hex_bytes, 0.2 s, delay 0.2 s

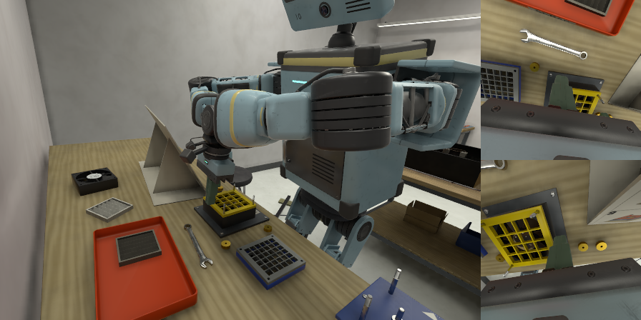R -51 353 732, 5 100 -5, -58 7 81, 0. L -53 317 559, -8 100 0, -54 -4 84, 0. Base. Camera 432, 3 34 94, 100 -8 0

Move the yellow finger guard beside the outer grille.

800800800800800800FF06407A88617E77C27D4FFF800800800
